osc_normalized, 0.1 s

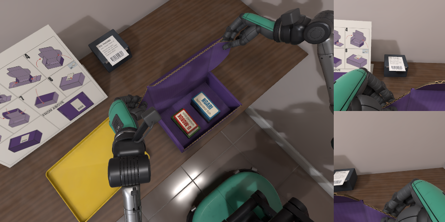R 649 -202 965, 24 61 -76, 95 -32 5, 0, tips 16 41 124, 21 52 125, 5 52 125, -12 51 121, -28 50 109. L 649 103 965, 22 -61 -76, -96 -29 -4, 0, tips 15 -41 123, 20 -53 125, 1 -51 125, -13 -49 121, -27 -49 110. Base. Camera 454 143 1449, 26 -16 -95, -60 -80 -3

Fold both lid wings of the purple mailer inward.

[-0.027, 0.015, -0.006, 0.011, -0.007, -0.087, 1.00, 0.000, 0.000, 0.000, 0.000, 0.000, 0.000, 0.000, 0.000, 0.000, 0.000, 0.000, 0.000, 0.000, 0.000, 0.000, -0.026, -0.012, -0.003, -0.003, -0.014, 0.087, 1.00, 0.000, 0.000, 0.000, 0.000, 0.000, 0.000, 0.000, 0.000, 0.000, 0.000, 0.000, 0.000, 0.000, 0.000, 0.000, 0.000, 0.000, 0.000]
